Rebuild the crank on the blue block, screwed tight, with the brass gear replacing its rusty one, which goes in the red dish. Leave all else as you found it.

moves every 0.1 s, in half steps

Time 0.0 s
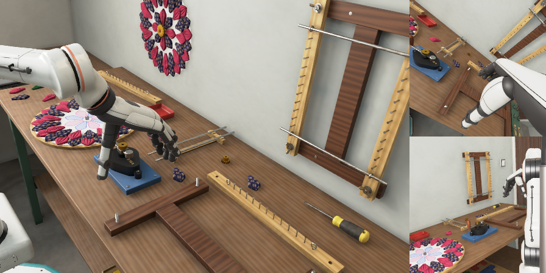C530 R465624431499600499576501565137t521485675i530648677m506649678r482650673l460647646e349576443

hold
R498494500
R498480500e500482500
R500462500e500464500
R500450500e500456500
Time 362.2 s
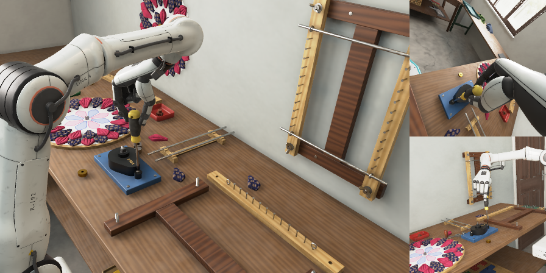C530 R457623484501599510405498531013t526542676i526588678m509564589r486561579l469559573e434564386

R501506496
R501508496
R500508498500506500500
R500506498500536500500
R502508498500566500500
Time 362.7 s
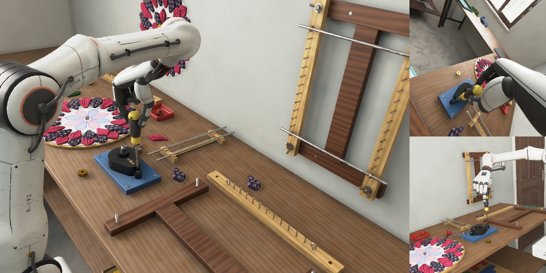C530 R458624484502600510409498542013t526543676i526589678m509564589r486561579l469559573e432563383

R503508496500580500500t503536487
R503508496502578498500
R500508498502574498500
R500508498502570498500
R503508496502562498500
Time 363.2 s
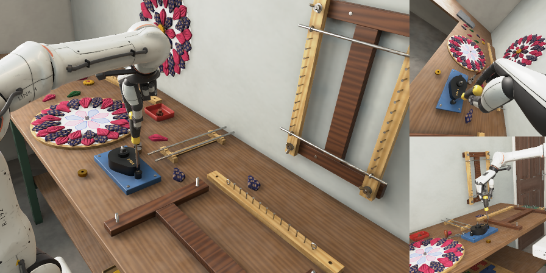C530 R458624484508600505463498593013t526543676i526588678m509564589r486561579l469559573e420561364

R503508496500558498500
R501508496500556498500
R500510498500554498500
R500510498500554498500
R500510498498552498500
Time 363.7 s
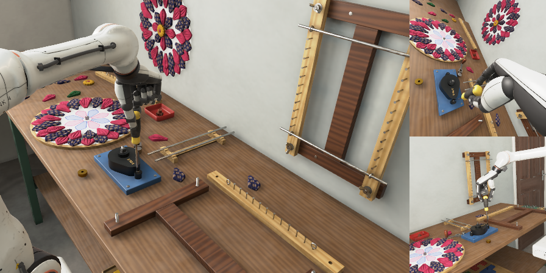C530 R459623484510600501514498599013t526542676i526588678m509564589r486561579l469559573e416562353

R501510496498552498500
R503510496498554498500
R500510498498556500500
R500510498498560500500
R502510498496562497500
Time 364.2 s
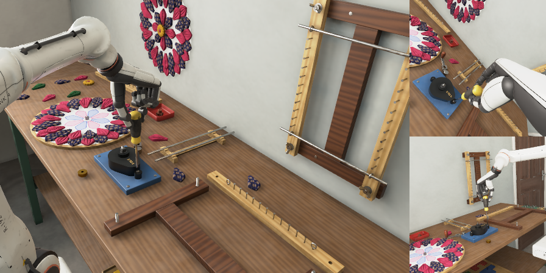C530 R459623483509600497558498582013t526542676i526588678m509564589r486561579l469559573e419562353

R502510498496568497500
R500510498496584499500
R500510498496592499500
R500510498494594499500
R500510498494592501500
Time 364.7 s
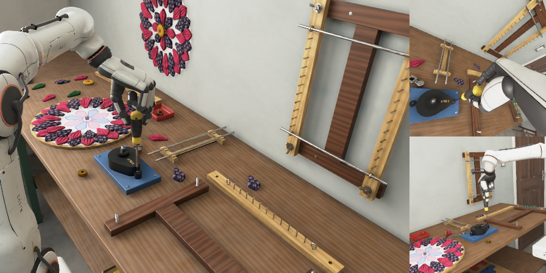C530 R459623482503600492599498510013t526542676i526588678m509564589r486561579l469559573e421561373

R500510498494590501500
R498510498494586501500
R498510498494576501500
R500510500496546501500
R500510500496518501500
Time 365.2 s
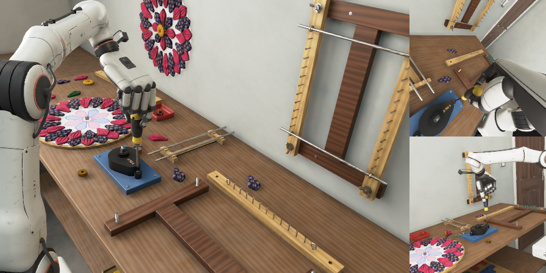C530 R458623483497600491587498450013t526543676i526588678m509564589r486561579l469559573e423566396

hold
hold
R501504496498494502500
R501496496500490502500
R498490498500488500500
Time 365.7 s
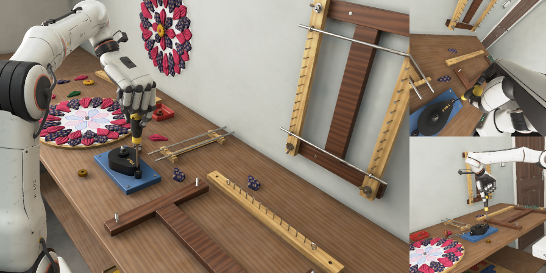C530 R458623482497599490589498454013t526542676i526588678m509564589r486561579l469559573e423566397

R500486498500488500500
R500484498500480500500
R503486496500468500500
R501488496502446500500
R502490498502424500500
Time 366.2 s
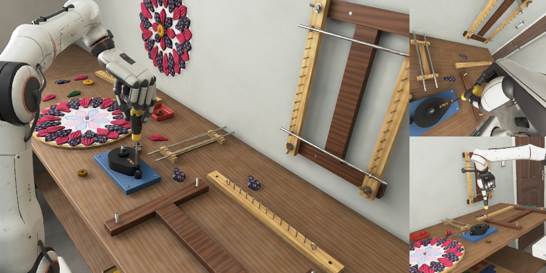C530 R459620482500599488599498487013t526542676i526588678m509564589r486561579l469559573e422563388

R500490498504412499500
R498494500504408499500
R498496498504406501500
R500498498506404501500
R500496498508410501500
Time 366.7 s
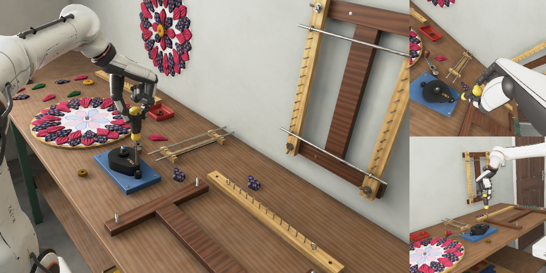C530 R459620483509599492573499568013t526542676i526588678m509564589r486561579l469559573e421561361

R500494498506426501500
R500496498506436501500
R500498498506440501500
R500496498504444501500
R502496498504446503500
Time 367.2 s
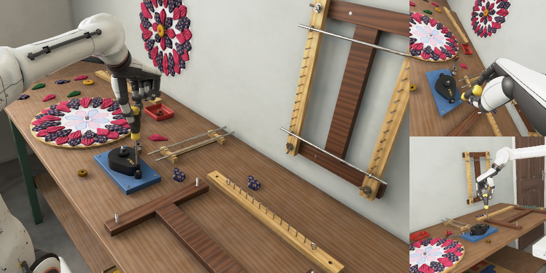C530 R458620483511599499523499597013t526542676i526588678m509564589r486561579l469559573e417562353

R502496498504446503500
R502498498502446500500
R500498500502446500500
R500500500502444502500
R502500498502444502500
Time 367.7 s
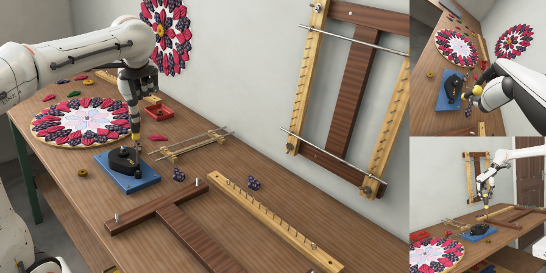C530 R458620484511599504476498597013t526542676i526588678m509564589r486561579l469559573e417561358

R502502498502440502500
R500502498500434502500
R500504500498430502500t505536487
R500504500498424502500
R500506498497418504500
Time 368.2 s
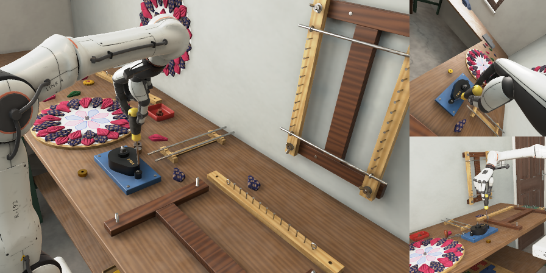C530 R458621484506599511419499558013t527542676i526588678m509564589r486561579l469559573e426561374

R500504498497426504500
R500504498497454504500
R498500498498480502500
R498498498498492502500
hold
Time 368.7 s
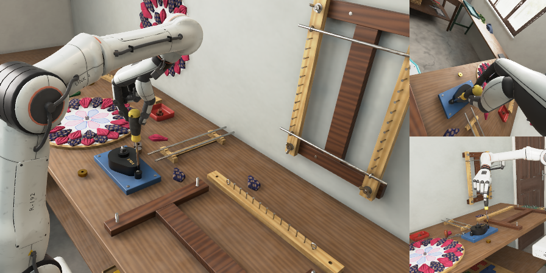C530 R458622484501599511405498531013t527542676i526588678m509564589r486561579l469559573e433564385

hold
hold
R501502496
R501504496
R500504498
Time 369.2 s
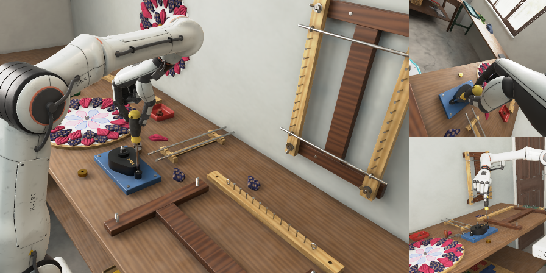C530 R458623484501599510405498531013t527542676i526588678m509564589r486561579l469559573e434564386

R500504498
R498508498
R498508498500506500500
R500504498500536500500t503537487
R503504496500568498500
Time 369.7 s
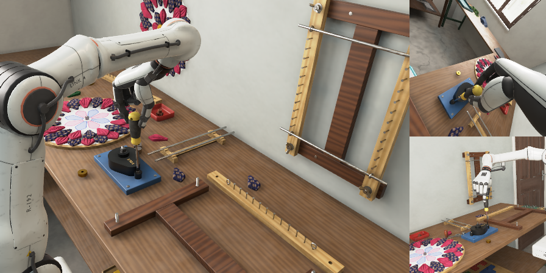C530 R458624484503600509412498548013t526542677i526588678m509564589r486561579l469559573e432563383

R503504496500580500500
R501502496502578500500
R502502498502574498500
R501502496502570498500
R501502496502562498500
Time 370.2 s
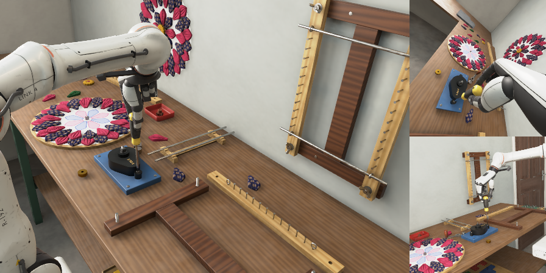C530 R458624484507600505458498591013t526542677i526588678m509564589r486561579l469559573e420561364

R501504496500558498500
R502504498500556498500
R502504498500554498500
R501504496500552498500
R501504496498552498500
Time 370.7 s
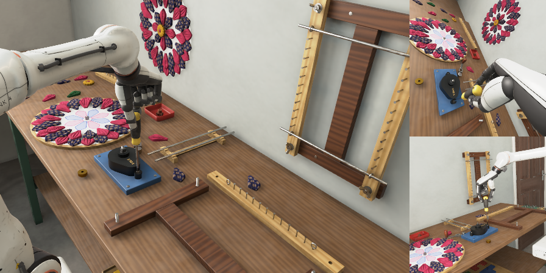C530 R459624484509600501509498600013t526542677i526588678m509564589r486561579l469559573e416562354

R500504498498552498500
R500504498498554498500
R501506496498556498500
R501506496498560498500
R502504498498562498500
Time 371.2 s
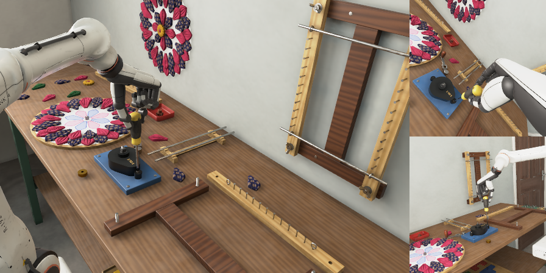C530 R459624483509600497557498582013t526542677i526588678m509564589r486561579l469559573e419562353

R502504498496570499500
R502506498496582499500
R500504498496592499500
R498504498494594499500
R500504498494594499500
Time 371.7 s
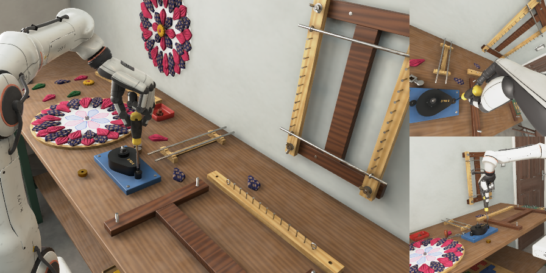C530 R459624482503600492599498510013t526542677i526588678m509564589r486561579l469559573e421561373

R500504498496588501500
R498504500496582501500
R498504498494574501500
R500504498496548501500
R502504498498520502500
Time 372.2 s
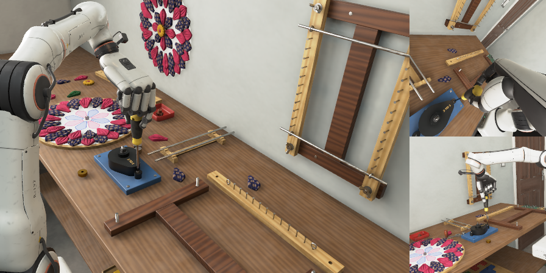C530 R458624482497600491587498451013t526542677i526588678m509564589r486561579l469559573e423566396

R500504498498506502500
hold
hold
hold
R499498496498494502500
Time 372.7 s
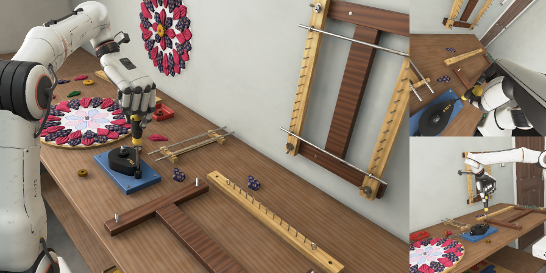C530 R458624482497599490587498450013t526542677i526588678m509564589r486561579l469559573e423566398

R499494496498488500500
R500488498500488500500
R500482498502488500500
R502484498502482500500
R500486498500468500500
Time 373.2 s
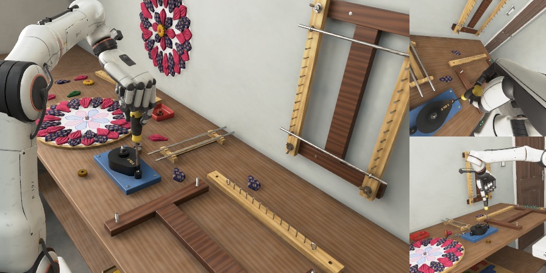C530 R458621482498599489593498464013t526542677i526588678m509564589r486561579l469559573e422565394

R500488498500444500500
R503488496502424500500
R501490496504412501500
R500494498504408499500
R500496500506406499500
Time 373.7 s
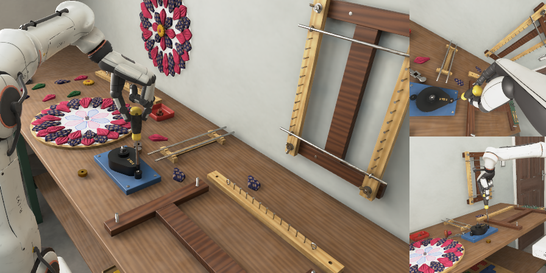C530 R459620483506599489592499538013t526542677i526588678m509564589r486561579l469559573e421561372

R500496500506404501500
R498496498506410501500
R500496498506426501500
R500496498506436501500
R500496498504440501500
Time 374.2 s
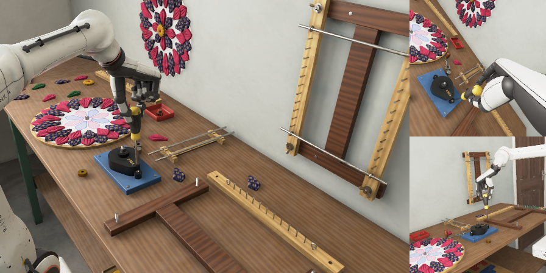C530 R459620483511599496542499591013t526542677i526588678m509564589r486561579l469559573e418562354

R502496498504442501500
R502496498504446503500
R502496498504446503500
R502498498504446503500
R502498498502444502500
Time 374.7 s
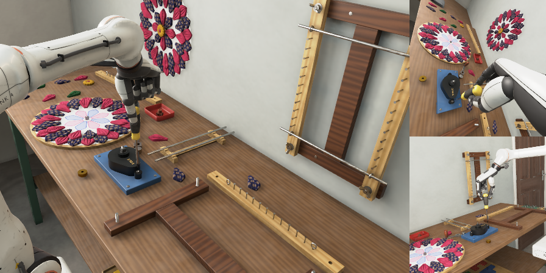C530 R459620484511599503492498600013t526542677i526588678m509564589r486561579l469559573e416562355

R500500500502442500500
R500500500502442502500
R500502498500438502500
R500504498500432502500
R500504498500428502500
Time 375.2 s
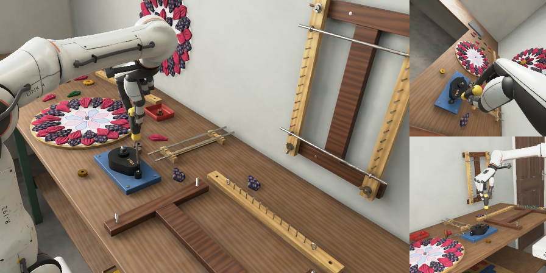C530 R458620484509599508443498582013t526542677i526588678m509564589r486561579l469559573e421561367

R500504498500422502500
R500506498498418502500
R500506500497432504500
R500504500497460504500
R498500498498482502500
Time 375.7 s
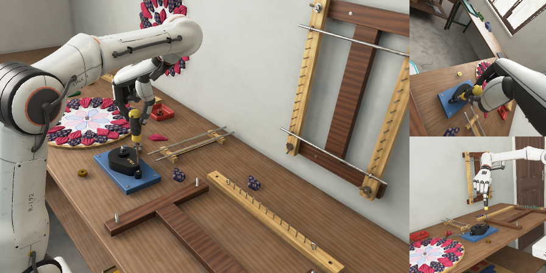C530 R458622484502599512405498532013t526542677i526588678m509564589r486561579l469559573e433563384

hold
hold
R500498498498500502500
hold
hold
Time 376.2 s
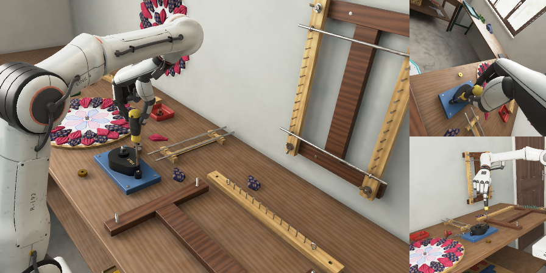C530 R458622484501599510405498531013t526542677i526588678m509564589r486561579l469559573e434564386

R501500496498500500500
R501504496
R500506498
R498506498
R498506498
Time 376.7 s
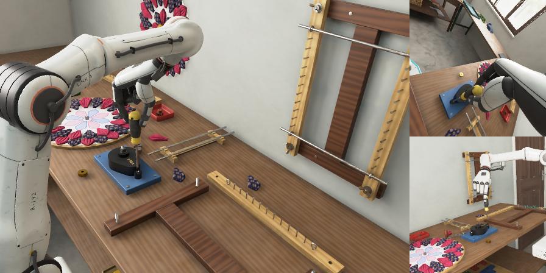C530 R458624484501600509405498531013t526542677i526588678m509564589r486561579l469559573e434564386

R500508498500506498500
R500506498500536498500
R501502496500568500500
R503502496500580500500
R503504496502580500500
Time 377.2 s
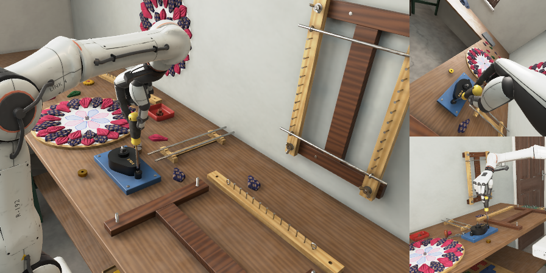C530 R458625484505600506431499572013t526542677i526588678m509564589r486561579l469559573e427561375

R503504496502576498500
R503502496502570498500
R502504498502566498500
R503504496500552498500
R501504496500528498500
